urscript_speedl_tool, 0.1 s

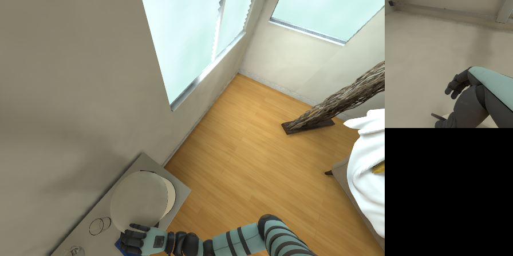R -238 631 -171, -93 34 11, -33 -94 14, 51, tips 15 14 124, 23 79 125, 5 80 126, -14 80 122, -35 80 109. Base. Camera 1839, 0 90 44, 100 0 0

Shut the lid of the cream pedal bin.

speedl(in_tool([0.002, -0.018, 0.010, 0.02, -0.02, -0.05]), a=5)
rq_move(125)
set_thumb([0.000, 0.000, 0.000])
set_index([0.000, 0.000, 0.000])
set_middle([0.000, 0.000, 0.000])
set_ring([0.000, 0.000, 0.000])
set_little([0.000, 0.000, 0.000])
set_base([0.000, 0.000, 0.00])
